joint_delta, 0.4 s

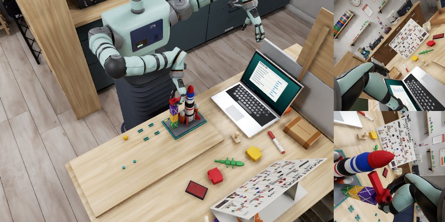R joints 104 37 -90 111 112 -121 127, 431 -78 245, -8 -45 -89, 100 -2 -8, 25, tips 13 18 105, 18 55 106, 4 55 105. L joints 83 95 -47 110 123 -101 71, 437 339 440, 0 0 -100, -100 0 0, 81, tips 13 10 103, 18 -89 104, 3 -90 105. Torso joints 352. Base. Camera 1097 -550 1254, -51 32 -80, 56 83 -2

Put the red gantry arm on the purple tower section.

R489499495500486505501485t502522494i499487496m500493497 L501500500500500499501500 B500500500
